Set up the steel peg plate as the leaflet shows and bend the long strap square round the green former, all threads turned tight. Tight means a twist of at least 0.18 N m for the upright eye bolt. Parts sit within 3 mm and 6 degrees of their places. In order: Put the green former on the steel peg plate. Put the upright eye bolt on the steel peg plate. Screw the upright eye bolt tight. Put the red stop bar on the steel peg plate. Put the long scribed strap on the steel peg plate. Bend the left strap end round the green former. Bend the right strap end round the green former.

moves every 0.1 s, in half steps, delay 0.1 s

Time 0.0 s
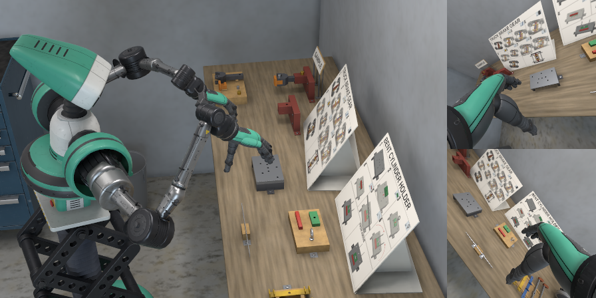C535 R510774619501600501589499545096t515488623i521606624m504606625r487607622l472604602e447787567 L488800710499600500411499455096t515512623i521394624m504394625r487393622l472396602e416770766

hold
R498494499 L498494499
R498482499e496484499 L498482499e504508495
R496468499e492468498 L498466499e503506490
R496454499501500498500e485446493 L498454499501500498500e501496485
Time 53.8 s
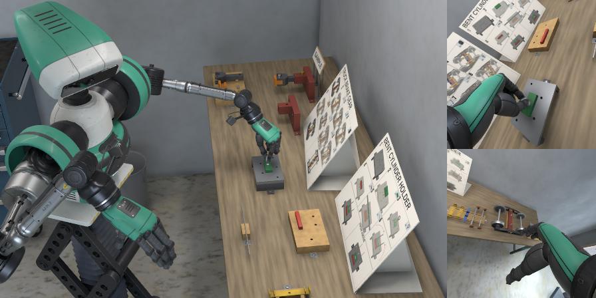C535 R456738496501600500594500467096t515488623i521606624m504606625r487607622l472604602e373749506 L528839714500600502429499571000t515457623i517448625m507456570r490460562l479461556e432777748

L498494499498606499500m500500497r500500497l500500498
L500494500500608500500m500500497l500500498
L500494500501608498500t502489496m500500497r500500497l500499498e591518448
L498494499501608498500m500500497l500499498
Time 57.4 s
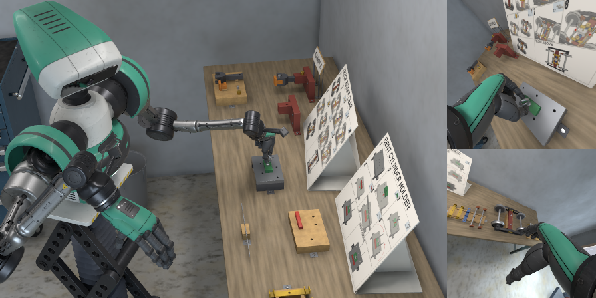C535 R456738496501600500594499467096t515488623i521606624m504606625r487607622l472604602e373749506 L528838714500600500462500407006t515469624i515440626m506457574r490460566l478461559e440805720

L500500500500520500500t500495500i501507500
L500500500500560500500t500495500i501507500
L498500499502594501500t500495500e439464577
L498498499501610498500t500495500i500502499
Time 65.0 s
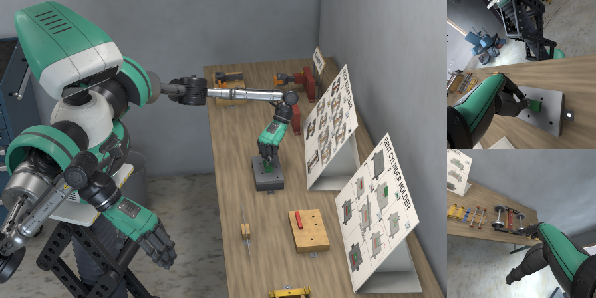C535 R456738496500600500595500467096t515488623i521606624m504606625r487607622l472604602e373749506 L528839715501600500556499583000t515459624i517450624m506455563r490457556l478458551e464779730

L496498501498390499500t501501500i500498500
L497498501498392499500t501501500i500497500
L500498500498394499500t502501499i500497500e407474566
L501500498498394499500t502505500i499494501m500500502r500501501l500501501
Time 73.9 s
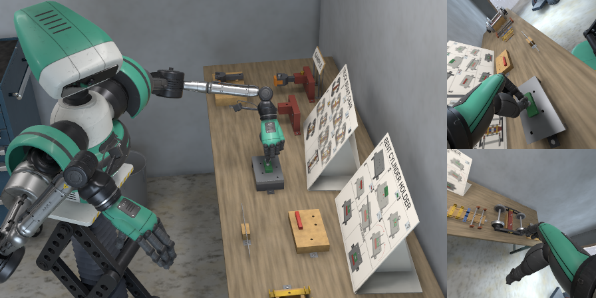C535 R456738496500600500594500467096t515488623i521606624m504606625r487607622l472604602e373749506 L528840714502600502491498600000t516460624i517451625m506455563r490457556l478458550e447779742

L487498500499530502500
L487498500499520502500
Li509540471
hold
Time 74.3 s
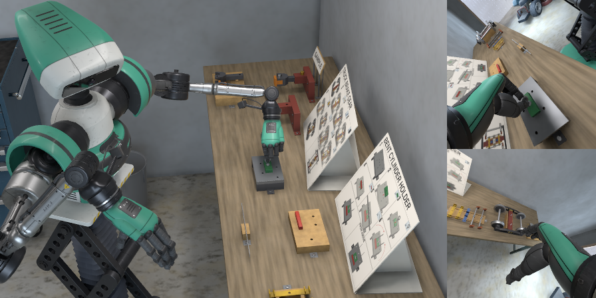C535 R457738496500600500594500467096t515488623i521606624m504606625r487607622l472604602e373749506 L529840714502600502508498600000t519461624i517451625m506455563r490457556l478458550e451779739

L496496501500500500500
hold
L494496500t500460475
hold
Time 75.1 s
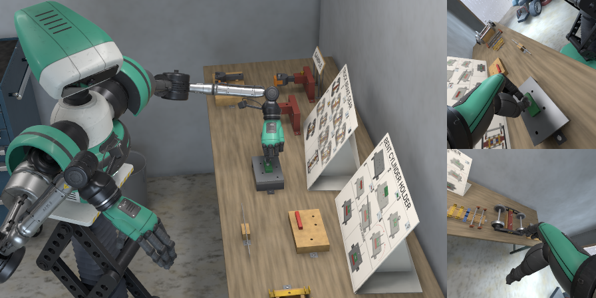C535 R456738496500600500594500467096t515488623i521606624m504606625r487607622l472604602e373749506 L529840714502600502508498600000t520461624i517451625m506455563r490457556l478458550e452779739

Lt500501500i500499500
Lt499502500i500499499
Lt499503500i500498500
Lt498508500i499490500m500501503r500501502l500502502
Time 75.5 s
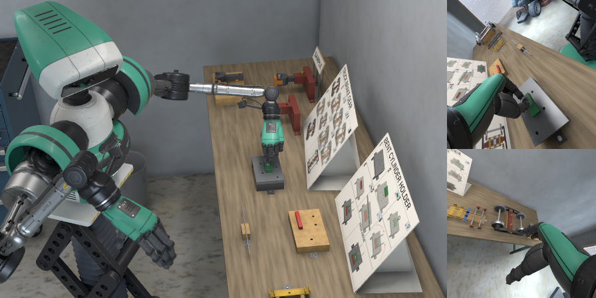C535 R456738496501600500594500467096t515488623i521606624m504606625r487607622l472604602e373749506 L528840714502600502509498600000t520463624i517447625m506455563r490457556l478458550e452779739

Lt496513500i498487500r500503504l500501503
Lt496517500i498477499m500501507r500502507l501502506
Lt497518500i499477498m500501504r500500504l501501503
Lt499518500i500480500m500500503r500500503l501502504
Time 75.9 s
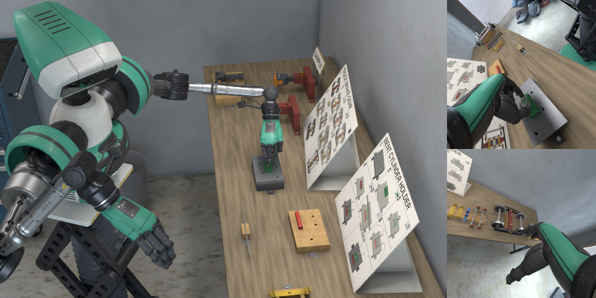C535 R456738496501600500594499467096t515488623i521606624m504606625r487607622l472604602e373749506 L528840714502600502509498600019t516477624i515430625m507456568r490460561l478460555e451779739

Lt499518500i500484501m500500505r500500502l501501503
Lt499517500i500485501
L500492500t500517500i501487501m500500504r500500502
L500478500t500513500i500485499r500500502l500500501
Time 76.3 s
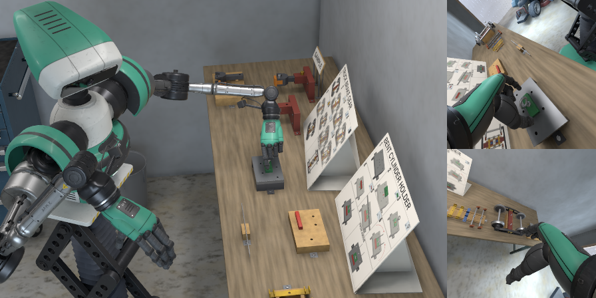C535 R456738496501600500594500467096t515488623i521606624m504606625r487607622l472604602e373749506 L528840714502600502509498600052t515499624i515408625m506456573r490459564l479461558e451779739

L502458494l500500501
L504438482499498497500t500504499i500497499l500500501
L510446455500496494500t500498500i500504501
L519476422500494487500i500504501
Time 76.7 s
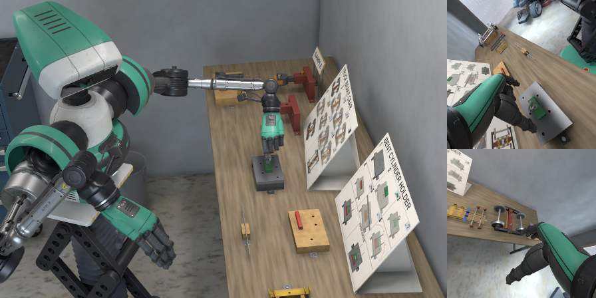C535 R456738496501600500594499467096t515488623i521606624m504606625r487607622l472604602e373749506 L529829710504600502507498600067t515509624i515398625m506456574r490459566l479461559e451776741

L525504399499492483500
L529512392497490482500
L530514390497490482500
L530516390497490482500
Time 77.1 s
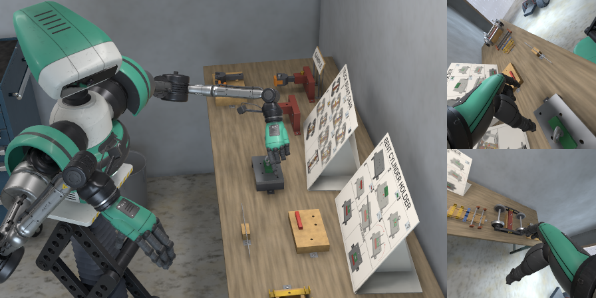C535 R456738496501600500594500467096t515488623i521606624m504606625r487607622l472604602e373749506 L534831692514599502502497600063t515507624i515400625m506456574r490459566l479461559e452780738

L528518389497490482500
L528516389497490482500
L527516391498490480500
L528518394498492480500
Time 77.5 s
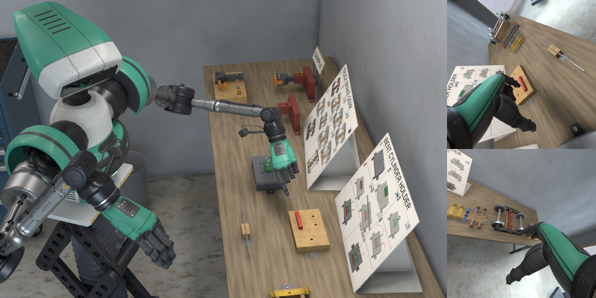C535 R456738496501600500594499467096t515488623i521606624m504606625r487607622l472604602e373749506 L541834669525597503495499600063t515507624i515400625m506456574r490459566l479461559e456788730

L526520401499494485500
L522520414499496489500
L517520436
L512518456
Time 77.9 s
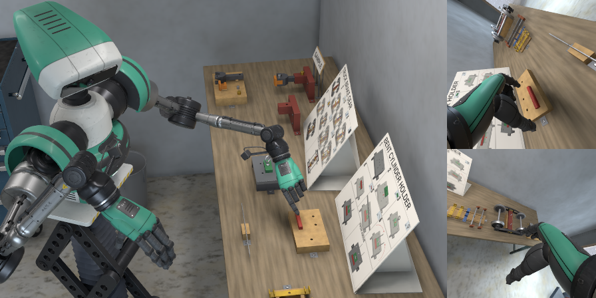C535 R456738496501600500594499467096t515488623i521606624m504606625r487607622l472604602e373749506 L546838650533594503491500600063t515507624i515400625m506456574r490459566l479461559e460794719

L506512475
hold
hold
hold
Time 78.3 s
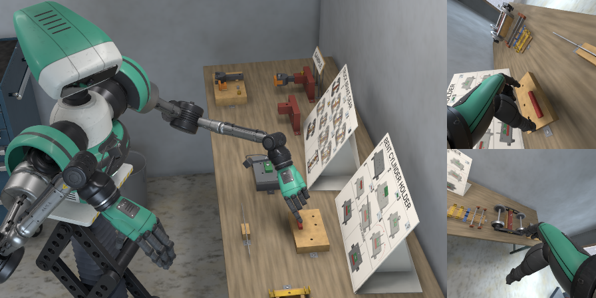C535 R456738496501600500594499467096t515488623i521606624m504606625r487607622l472604602e373749506 L547840646534594503491500600063t515507624i515400625m506456574r490459566l479461559e462795714

hold
L504510501
L506522500
L504534499500502500500
L503540499t500496500i500504500
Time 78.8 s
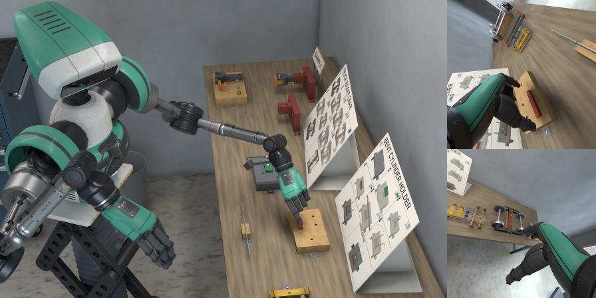C535 R456738496501600500594499467096t515488623i521606624m504606625r487607622l472604602e373749506 L548843646534594503491500600063t515507624i515400625m506456574r490459566l479461559e462796713

L500538500t500491500i500509500
L500530500t500487500i500512500
L500516500t500496501i500503501
L500506500t500489501i501510501m500500498r500500498l500499499
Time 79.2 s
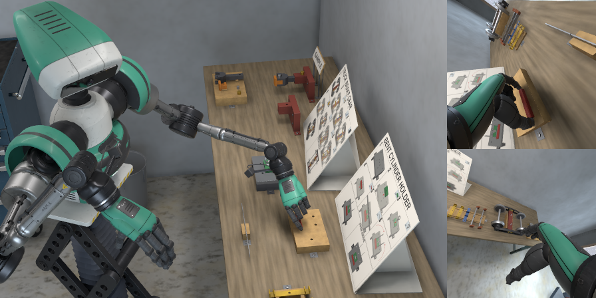C535 R456738496501600500594499467096t515488623i521606624m504606625r487607622l472604602e373749506 L548851646534594503491500600050t515498624i515409625m506456574r490459566l479461559e461798711

Lt501481500i501518500m500500497r500500497l501500497
Lt501476499i502523499m500500497
Lm500500497r500500497l501499497
Li501521499m500500497r500500497l501499497
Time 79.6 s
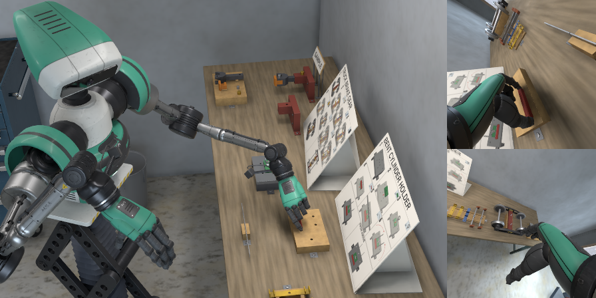C535 R456738496501600500594499467096t515488623i521606624m504606625r487607622l472604602e373749506 L548851646534594503491500600048t515496625i515411626m506456570r490459563l479461556e461798711

Lm500500497
Lm500500497r500500497l500500498
hold
Lm500500497r500499497l500500498
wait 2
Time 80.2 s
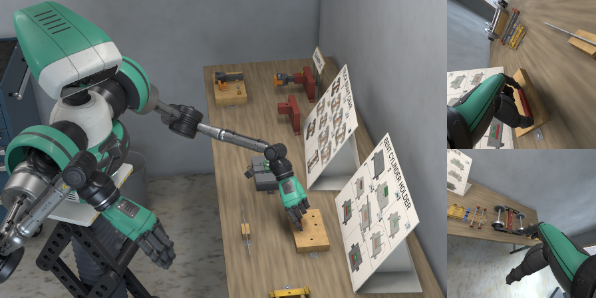C535 R456738496501600500594499467096t515488623i521606624m504606625r487607622l472604602e373749506 L548851646534594503491500600048t515496625i515411626m507456565r490459558l479460552e461798711

Lt502477499m500499498r500499498l500499499
L501498498
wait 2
Lm500500499r499499499l500499499
hold
L500494500
L500484500
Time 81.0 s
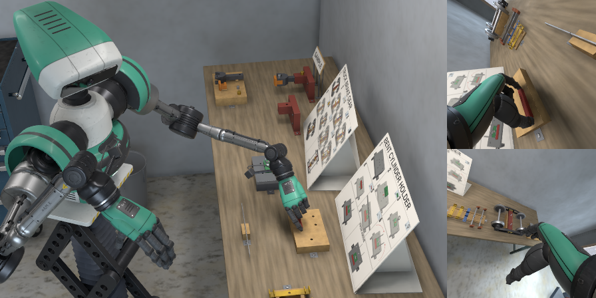C535 R456738496501600500594499467096t515488623i521606624m504606625r487607622l472604602e373749506 L548851646534594503491500600048t515496625i515411626m507455563r490457556l478458551e461798711

L499464504
L495442509
L482440528
L463460555
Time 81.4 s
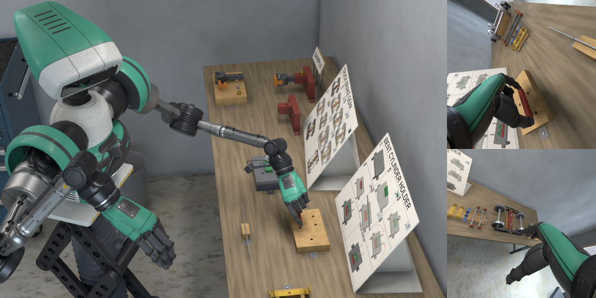C535 R456738496501600500594500467096t515488623i521606624m504606625r487607622l472604602e373749506 L548844646534594503491500600048t516496625i515411626m507455562r490457555l478458550e462796713

L449482578
L442494588
L440498592
L440502592499498502500
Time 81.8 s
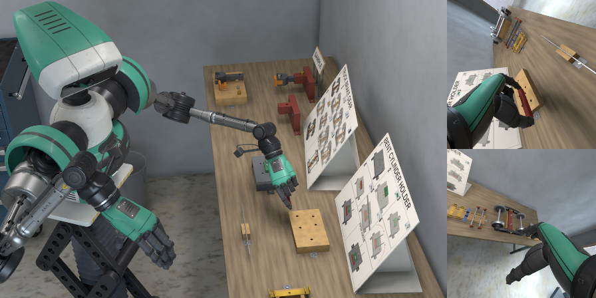C535 R456738496501600500594500467096t515488623i521606624m504606625r487607622l472604602e373749506 L539838660535594503491500600048t516496625i515411626m507455562r490457555l478458550e453792728

L443502591
L443502591
L447500592
L454502596
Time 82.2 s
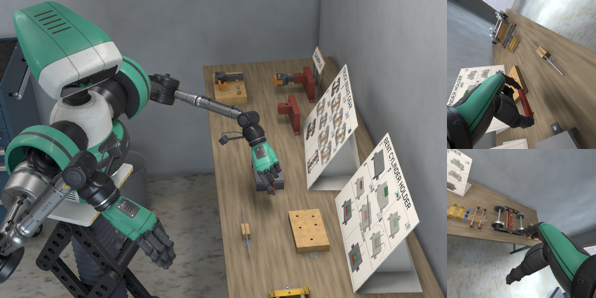C535 R456738496501600500594500467096t515488623i521606624m504606625r487607622l472604602e373749506 L527838678534594503491501600048t516496625i515411626m507455562r490457555l478458550e440782743

L469504601
L482508606
L495510599
L502512589
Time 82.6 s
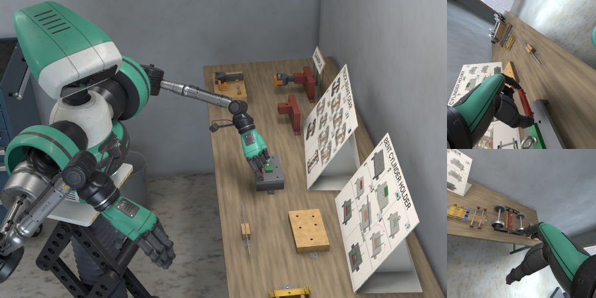C535 R456738496501600500594499467096t515488623i521606624m504606625r487607622l472604602e373749506 L520839701534594502491501600048t516496625i515411626m507455562r490457555l478458550e426779748

L507512570
L508510547
L506508525
hold
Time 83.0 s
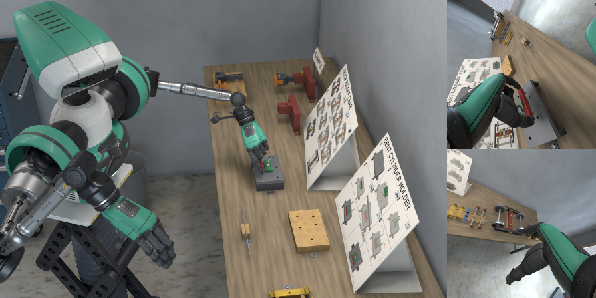C535 R456738496501600500594499467096t515488623i521606624m504606625r487607622l472604602e373749506 L521841713534594502491501600048t516496625i515411626m507455562r490457555l478458550e425780748

hold
hold
Lt500478499
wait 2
L500502500503500499500
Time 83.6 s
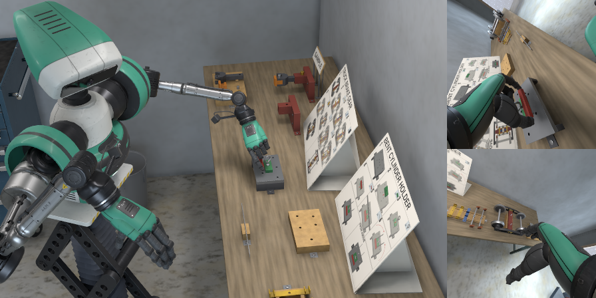C535 R456738496501600500594499467096t515488623i521606624m504606625r487607622l472604602e373749506 L521841714534594503491500600048t515496625i515411626m507455562r490457555l478458550e425780748

L502506501503502497500
L502510501
L500510500501502498500
L500510500
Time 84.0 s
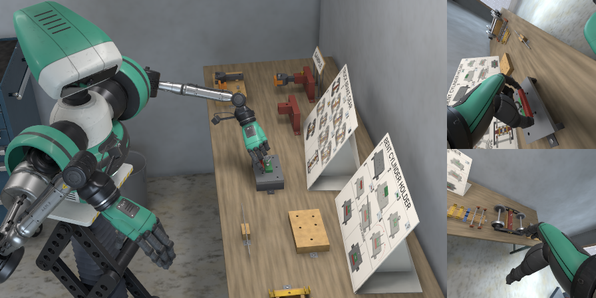C535 R456738496501600500594499467096t515488623i521606624m504606625r487607622l472604602e373749506 L521843714535594504492499600048t515496625i515411626m507455562r490457555l478458550e426780748

L500510500
L500510500
L500510500
L500510500
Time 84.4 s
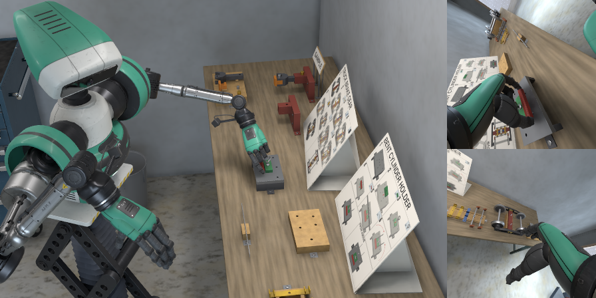C535 R456738496501600500594499467096t515488623i521606624m504606625r487607622l472604602e373749506 L522845714536593504492499600048t515496625i515411626m507455562r490457555l478458550e426781747

L500510500
L500510500
L500510500
L499512502
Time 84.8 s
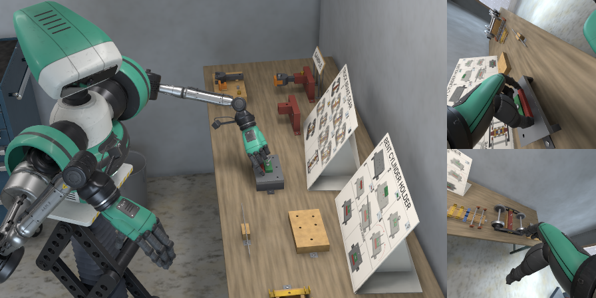C535 R456738496501600500594499467096t515488623i521606624m504606625r487607622l472604602e373749506 L522847714536593503492499600048t515496625i515411626m507455562r490457555l478458550e426782747

L502500501
hold
L502500501
hold
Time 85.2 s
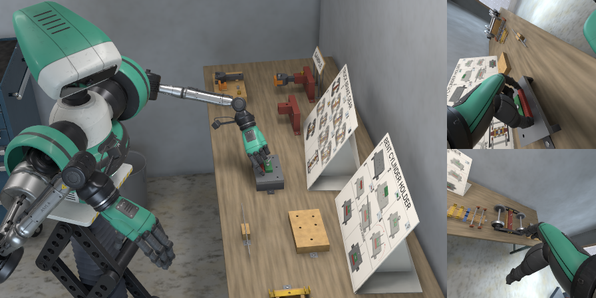C535 R456738496501600500594499467096t515488623i521606624m504606625r487607622l472604602e373749506 L522847714536593503492499600048t515496625i515411626m507455562r490457555l478458550e426782747

hold
hold
Lt501479499
Lt501482500i502515501m500502505
Lt500494501i502502501m499504523r500501502l500500501
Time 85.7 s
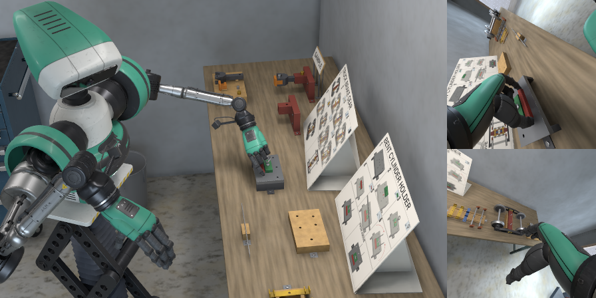C535 R456738496501600500594499467096t515488623i521606624m504606625r487607622l472604602e373749506 L522847714536593504492499600048t515496625i515411626m507455562r490457555l478458550e426782747

Lt501504501i505493501m498482553r500501504l501501503
Lt500511499i507486498m499447556r500501506l501503504
Lt500511499i505489499m501441539r500502506l500501505
Lt499512497i503492498r500501503l500501503
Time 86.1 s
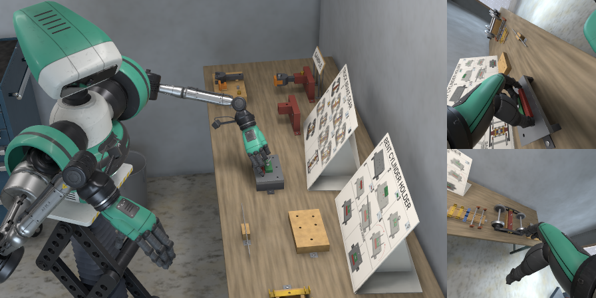C535 R456738496501600500594499467096t515488623i521606624m504606625r487607622l472604602e373749506 L522847714536593503492499600062t516500626i518404627m505442613r490458559l478459553e426782747

Li503496499m502473503r500500502l500500502
Li503497499m501482499r500500502l501500502
Li503499500m500491500
Li502499500m500497500r500500502
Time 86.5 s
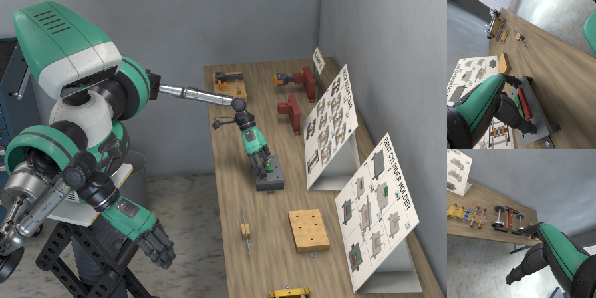C535 R456738496501600500594499467096t515488623i521606624m504606625r487607622l472604602e373749506 L522847714536593503492499600096t515511623i523395624m507397625r490459563l478460557e426782747

Lr500500502l500500502
Li501499500
hold
L500492500l501501501
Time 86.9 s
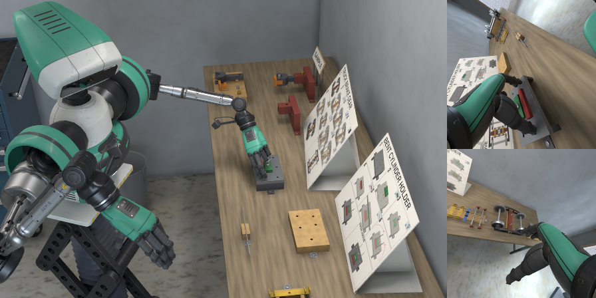C535 R456738496501600500594499467096t515488623i521606624m504606625r487607622l472604602e373749506 L522847714536593504492499600096t515512623i524394624m507393625r490459566l478460559e426782747

L500478500
L498462493500498500500
L497450484499494502500t500496501i500502500m500501500
L494458475497484503500t500487502i499507501m500507500
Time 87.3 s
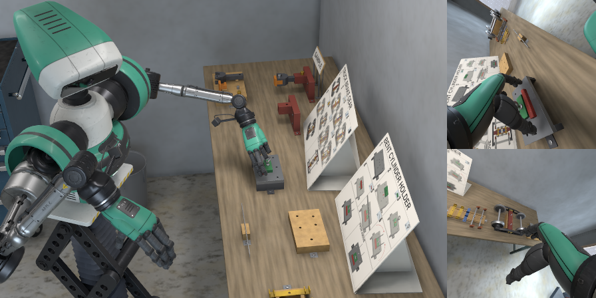C535 R456738496501600500594500467096t515488623i521606624m504606625r487607622l472604602e373749506 L521842713535593504491499600096t515512623i524395625m507394625r490460566l479461560e425780748

L493474470494472506500t500482501i499512500m500512500
L491490463492464506500t500485501m500512500
L493496458492462506500t500488500i500504498m500512500
L490500455492462506500t500488500i501505499m500512500
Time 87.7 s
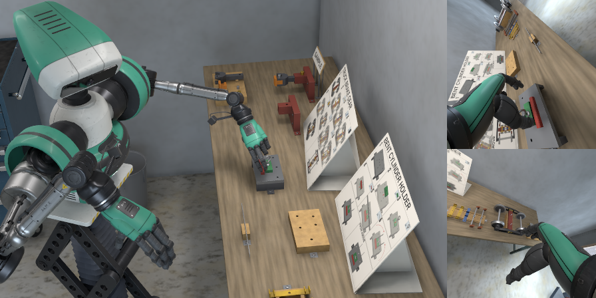C535 R456738496501600500594499467096t515488623i521606624m504606625r487607622l472604602e373749506 L520837707532595507475502597074t515495624i523408626m507404625r490460566l479461560e422779748

L490502453490462505500t500485500i500511500m500512500
L490502453490462505500t500487500i500513500m500512500
L490502453491462508500t500490500i500512500m500512500
L490502455491460508500t500492500i500512500m500512500
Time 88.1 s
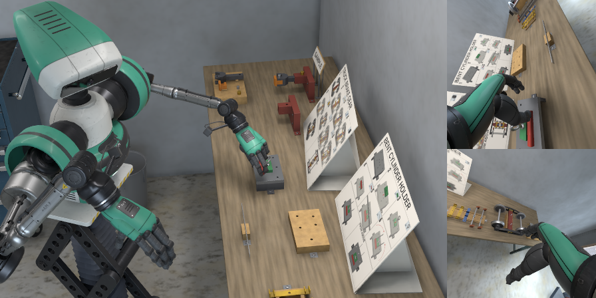C535 R456738496501600500594499467096t515488623i521606624m504606625r487607622l472604602e373749506 L518837697525596509447506584044t515479624i523420625m507420625r490460566l479461560e419782747

L490502455491460508500t500499500i500512500m500511500
L490502455492462506500t500498500i500505500m500505500
L490502455492462506500t500498500i500505500m500504500
L490502455492462506500t501496499i500501499m500501499l500500499
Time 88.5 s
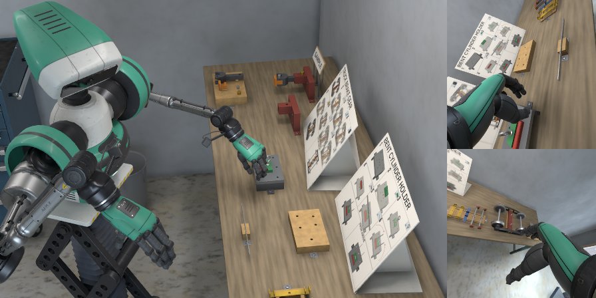C535 R456738496501600500594499467096t515488623i521606624m504606625r487607622l472604602e373749506 L515838688517598509425507566029t515475624i524431625m507432625r490460566l479461560e417791741

L490500453492462506500t501500500i500501500m500501500
L490500455492462506500t501497500i500502500m500502500
L491502455492462506500t501490498i499505499m500505499r500500498l500499498
L491502455494462506500t500501500i500500501m499500500r500500499l500500499
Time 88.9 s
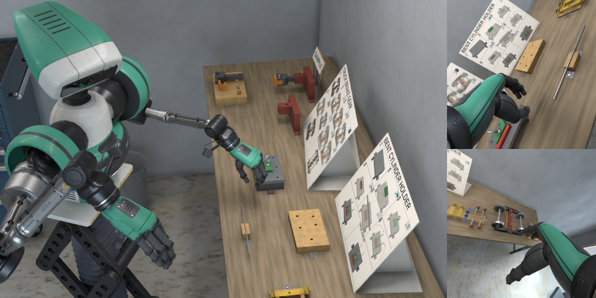C535 R456738496501600500594499467096t515488623i521606624m504606625r487607622l472604602e373749506 L513839679512599508411507546025t515473624i524432625m507433625r490460566l479461559e416799734

L490502455494462506500t499503500i500499500m500499500r500500501l500500501
L490502455491462508500t499506501i501498501
L490504455491462508500r500500501
L491504457494462506500
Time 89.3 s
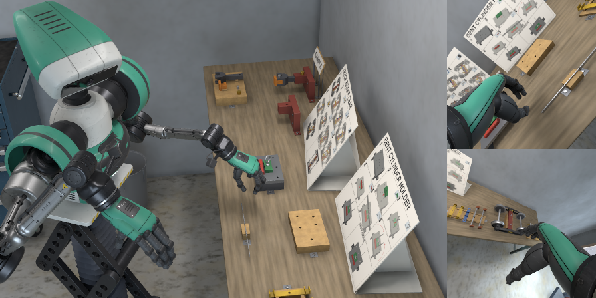C535 R456738496501600500594499467096t515488623i521606624m504606625r487607622l472604602e373749506 L511839669505600504401504516024t515473624i524433625m506434625r490460566l478461560e417810718

L490506459494462506500
L489510456494470504500
L488516448497482503500
L488518452
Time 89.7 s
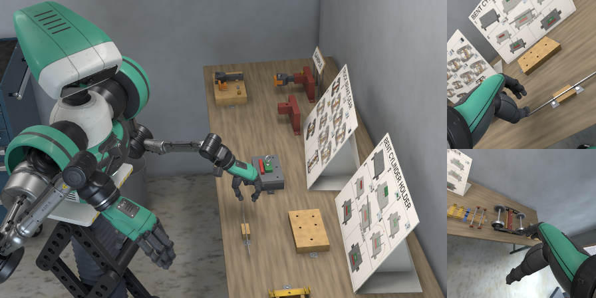C535 R456738496501600500594499467096t515488623i521606624m504606625r487607622l472604602e373749506 L509841660500600500400500493024t515473624i524433626m507434625r490460566l478461560e418815705

L492516461
L494510479
hold
L498500499
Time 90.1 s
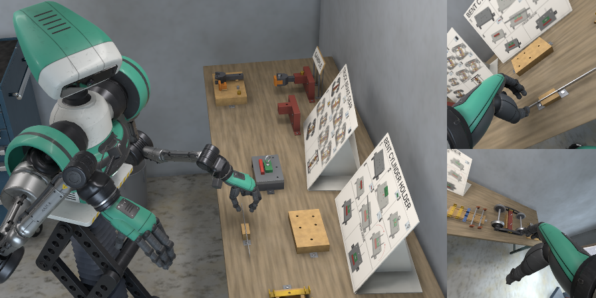C535 R456738496501600500594499467096t515488623i521606624m504606625r487607622l472604602e373749506 L507844653500600500400500491024t515473624i524433626m507434625r490460566l478461560e418816702

L500500500
hold
hold
L498508499
L496518499
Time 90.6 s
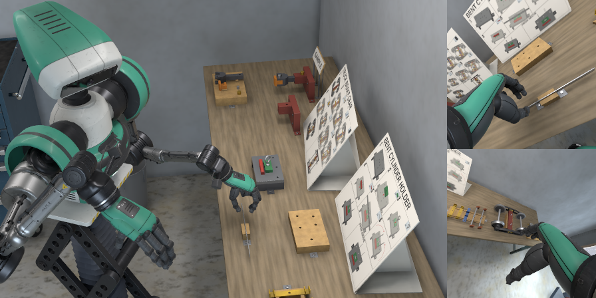C535 R456738496501600500594499467096t515488623i521606624m504606625r487607622l472604602e373749506 L507844653500600500400500491024t515473624i524433626m507434625r490460566l478461560e418816702

L494530498e492498510
L496536499t500497500i500504499m500502500
L497534501t500495500i500506499m500504500
L498526499i500506500
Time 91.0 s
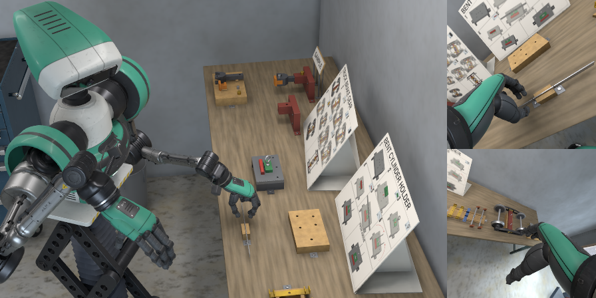C535 R456738496501600500594499467096t515488623i521606624m504606625r487607622l472604602e373749506 L506851653500600500400500491020t515471624i524437625m507435625r490460566l478461560e416816703

L500514500t500496500m500504500
Lt500496500i500504500m500504500
L500500500t500496500i500505500m500504500
Lt500496500i500505500m500504500
